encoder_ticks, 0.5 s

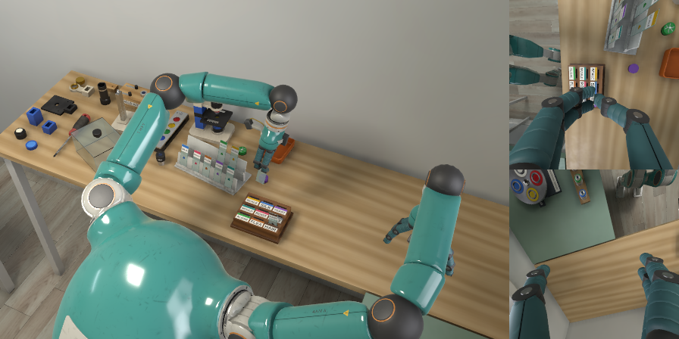R joints 20 128 22 88 -54 100 108, 435 -422 1080, 0 0 -100, 0 100 0, 126, tips 0 -75 146, 12 74 147, -12 74 147. L joints 138 48 -87 84 -61 101 79, 493 67 990, -15 12 -98, 97 23 -12, 0, tips 0 6 144, 12 -6 146, -12 -6 146. Torso joints 367. Base. Camera -382 -601 2140, 53 43 -73, 63 -77 1
2279,3510,2300,3053,1438,3190,3274,126,0,-75,146,12,74,147,-12,74,147,3618,2589,1056,3007,1349,3193,2942,0,0,6,144,12,-6,146,-12,-6,146,367,0,0,2048

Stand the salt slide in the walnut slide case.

2279,3510,2301,3053,1439,3189,3275,126,0,-75,146,12,74,147,-12,74,147,3611,2444,1039,2972,1322,3144,3055,0,0,-12,134,12,9,139,-12,7,139,367,0,0,2048
